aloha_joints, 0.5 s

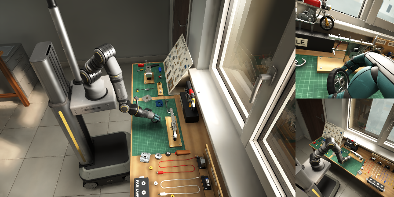R joints 48 36 -3 133 -44 -48 49, 399 -230 49, 46 26 -85, 72 -67 18, 50, tips 13 8 105, 20 71 105, 5 71 105. Torso joints 527. Base. Camera 249 -1055 998, 10 72 -68, 98 -18 -5
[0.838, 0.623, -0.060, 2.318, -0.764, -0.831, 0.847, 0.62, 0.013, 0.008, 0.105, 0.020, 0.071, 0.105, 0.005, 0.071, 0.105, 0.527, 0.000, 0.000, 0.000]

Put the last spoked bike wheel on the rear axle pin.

[0.909, 0.747, 0.140, 2.352, -0.277, -1.019, 1.202, 0.44, 0.014, 0.028, 0.101, 0.020, 0.059, 0.104, 0.005, 0.059, 0.103, 0.527, 0.000, 0.000, 0.000]
